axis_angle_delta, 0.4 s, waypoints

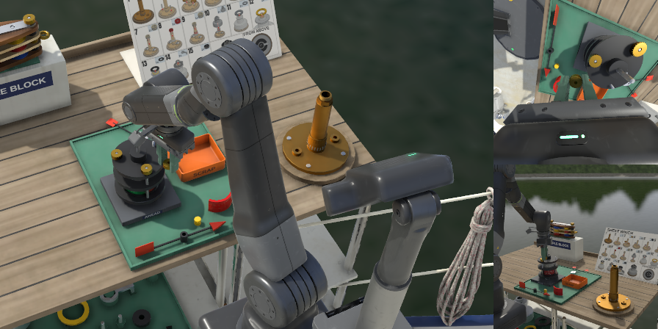R 499 45 188, 1 0 -100, 92 39 1, 24. Base. Camera -601 515 1580, 56 -34 -76, -46 -89 6

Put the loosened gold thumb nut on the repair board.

position: -3.6 0.2 -5.6; rotation: 0.00 0.01 -1.00 52.7; gripper: 0.0
base: 0.0 0.0 0.0
